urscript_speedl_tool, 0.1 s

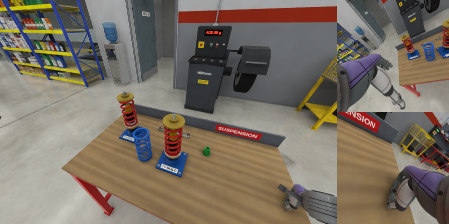R 504 606 195, 0 100 0, 78 0 63, 9, tips 17 29 107, 18 62 108, 6 44 74, -10 40 66. L -425 178 172, 0 100 0, 0 0 -100, 96, tips 15 12 123, 21 -106 124, 4 -106 125, -13 -107 122. Base. Head 0 36. Camera 604, 0 58 81, 100 0 0

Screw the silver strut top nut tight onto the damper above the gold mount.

speedl(in_tool([0.000, 0.000, 0.000, 0.00, 0.00, 0.00]), a=5) # right
rq_move(238) # right
set_thumb([0.000, 0.000, 0.000]) # right
set_index([-0.003, 0.015, 0.001]) # right
set_middle([0.000, 0.000, 0.000]) # right
set_ring([0.000, 0.000, 0.000]) # right
speedl(in_tool([0.000, 0.000, 0.000, 0.00, 0.00, 0.00]), a=5) # left
rq_move(0) # left
set_thumb([0.000, 0.000, 0.000]) # left
set_index([0.000, 0.000, 0.000]) # left
set_middle([0.000, 0.000, 0.000]) # left
set_ring([0.000, 0.000, 0.000]) # left
set_base([0.000, 0.000, 0.00])
set_head([0.00, 0.00])
